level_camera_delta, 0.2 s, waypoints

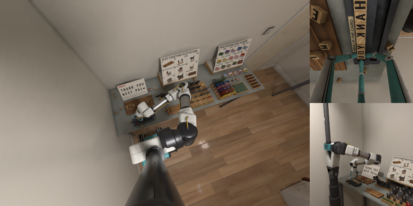R -198 1110 254, -33 94 -11, -18 -18 -97, 20, tips 0 -20 200, 16 9 199, -10 6 197. Base. Camera 1144, 0 93 36, 100 0 0

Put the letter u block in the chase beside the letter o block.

R499498500500500500501t500499500i501501500m500500500 B500500500
